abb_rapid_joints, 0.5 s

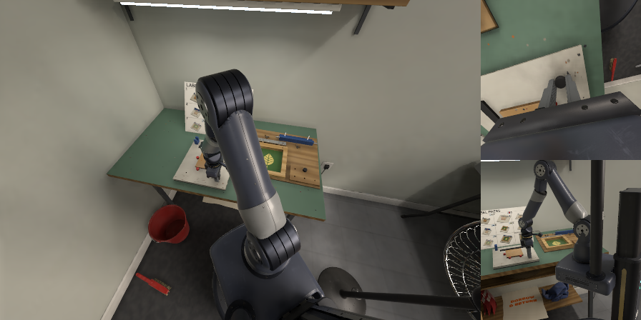R joints -5 43 102 -1 35 134, 451 34 33, 0 -1 -100, -79 62 0, 21. Torso joints 510. Base. Camera 9 121 729, 56 -27 -79, -44 -90 0
MoveAbsJ [-5.1,43.2,102.4,-0.6,34.5,133.7], vmax, fine, tool0;
g_MoveTo 20.5;
Set_torso [509.8];
Set_base [0.0,0.0,0.0];

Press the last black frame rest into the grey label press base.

MoveAbsJ [-5.2,43.1,102.4,-0.6,34.7,133.8], vmax, fine, tool0;
g_MoveTo 35.5;
Set_base [0.2,0.0,0.0];
